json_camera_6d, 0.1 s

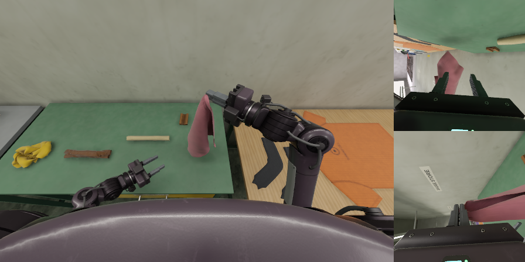R 43 -114 416, -76 -49 43, 6 60 80, 2. L -184 151 634, 74 -38 56, -65 -63 42, 51. Base. Head 0 56. Camera 1643, 0 -56 -83
{"right": {"position": [0.043, -0.114, 0.416], "rotation": [0.643, -0.635, 0.428, 0.062, 0.601, 0.797], "gripper": 0.002}, "left": {"position": [-0.184, 0.151, 0.634], "rotation": [-0.196, 0.677, 0.709, -0.649, -0.632, 0.424], "gripper": 0.051}, "base": [0.000, 0.000, 0.000], "head": [-0.002, 0.978]}

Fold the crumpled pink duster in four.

{"right": {"position": [0.043, -0.115, 0.416], "rotation": [0.643, -0.635, 0.428, 0.061, 0.600, 0.798], "gripper": 0.000}, "left": {"position": [-0.184, 0.151, 0.634], "rotation": [-0.196, 0.677, 0.709, -0.649, -0.632, 0.424], "gripper": 0.051}, "base": [0.000, 0.000, 0.000], "head": [-0.002, 0.978]}
